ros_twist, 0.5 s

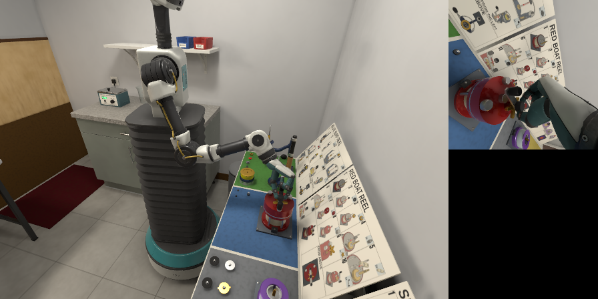R 511 -408 170, -4 -50 -87, 100 -9 0, 9, tips 10 29 124, 16 62 125, 7 44 64, -9 41 57, -21 40 52. Base. Camera 334 -1015 712, -6 86 -51, 100 8 2

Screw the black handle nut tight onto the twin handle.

twist: {linear: {x: 0.001, y: 0.000, z: 0.000}, angular: {x: -0.01, y: 0.01, z: -0.13}}
gripper: {position: 0.000}
thumb: {thumb_x: 0.007, thumb_y: 0.002, thumb_z: -0.002}
index: {index_x: 0.000, index_y: 0.000, index_z: 0.000}
middle: {middle_x: 0.000, middle_y: 0.002, middle_z: -0.003}
ring: {ring_x: -0.001, ring_y: 0.005, ring_z: -0.002}
little: {little_x: -0.001, little_y: 0.002, little_z: -0.002}
cmd_vel: {linear: {x: 0.000, y: 0.000}, angular: {z: 0.000}}
